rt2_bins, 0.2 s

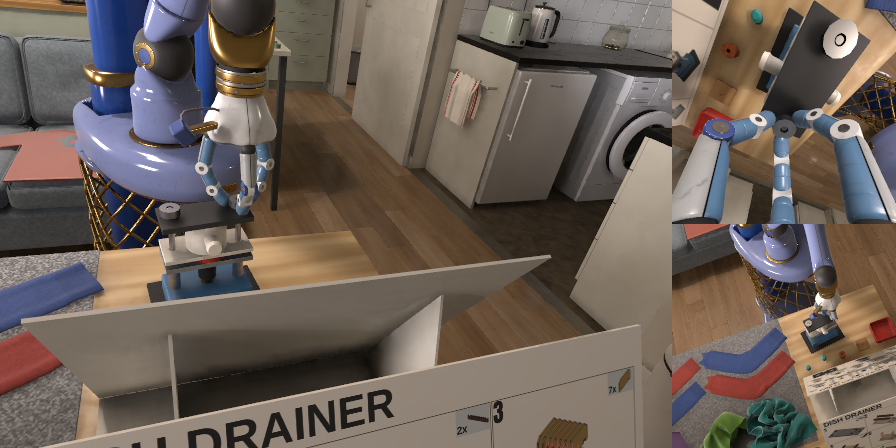R 490 -85 970, 0 0 -100, -96 29 0, 22, tips 0 -19 147, 17 9 147, -17 6 145. Base. Camera 980 -381 1285, -61 61 -52, 65 75 12

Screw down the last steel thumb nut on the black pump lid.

0 128 128 130 128 128 208 212 128 127 128 130 129 128 127 128 128 128 128 128
